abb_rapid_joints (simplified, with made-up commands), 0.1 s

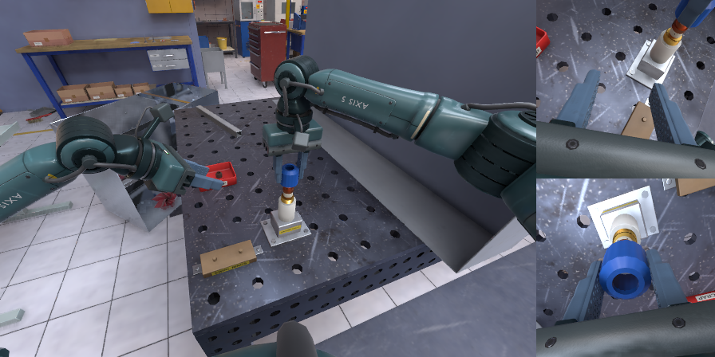R joints 94 8 -84 70 -88 97 -140, 516 1 195, 0 0 -100, -37 93 1, 42. L joints 48 63 -39 127 -106 62 11, 464 168 216, 54 -53 -65, -70 -71 0, 50. Torso joints 347. Base. Head 6 39. Camera 115 8 506, 77 8 -63, 10 -100 0
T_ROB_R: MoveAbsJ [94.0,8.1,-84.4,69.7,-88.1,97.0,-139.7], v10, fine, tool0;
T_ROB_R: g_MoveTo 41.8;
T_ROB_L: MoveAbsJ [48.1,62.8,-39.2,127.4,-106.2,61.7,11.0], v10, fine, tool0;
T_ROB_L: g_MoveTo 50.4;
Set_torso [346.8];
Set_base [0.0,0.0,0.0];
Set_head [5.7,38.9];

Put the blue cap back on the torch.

T_ROB_R: MoveAbsJ [93.3,8.3,-84.8,69.9,-88.6,96.3,-139.7], v30, fine, tool0;
T_ROB_R: g_MoveTo 30.7;
T_ROB_L: MoveAbsJ [48.2,62.7,-39.3,127.3,-106.3,61.8,11.1], v10, fine, tool0;
